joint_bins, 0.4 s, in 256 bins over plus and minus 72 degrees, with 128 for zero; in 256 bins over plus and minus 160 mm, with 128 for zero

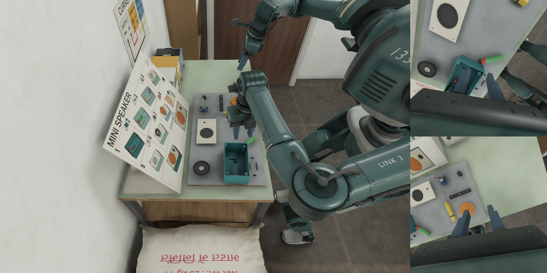R joints 59 66 -53 127 -111 96 62, 417 -279 983, 30 -4 -95, -13 -99 0, 40. L joints 79 22 -84 100 -100 93 1, 425 40 926, 0 0 -100, -97 -24 0, 37. Torso joints 400. Base. Camera 517 496 1489, 5 -62 -78, -100 -4 -3

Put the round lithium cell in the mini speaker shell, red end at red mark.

128 128 128 128 128 128 128 92 130 123 123 132 129 125 60 86 128 128 128 128
